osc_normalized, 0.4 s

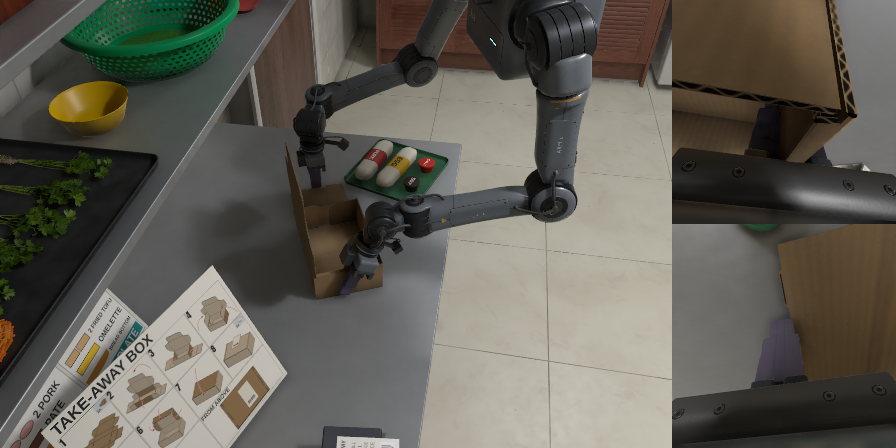R 468 -204 14, 0 0 -100, -6 100 0, 0. L 454 220 25, 44 3 -90, -8 100 0, 14. Base. Camera 577 1242 1155, -8 -74 -67, -99 15 -5

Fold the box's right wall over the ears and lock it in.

[0.002, 0.024, 0.121, 0.000, 0.000, 0.000, 1.00, 0.000, 0.000, 0.000, 0.000, 0.000, 0.000, 0.74, 0.000, 0.000, 0.000]
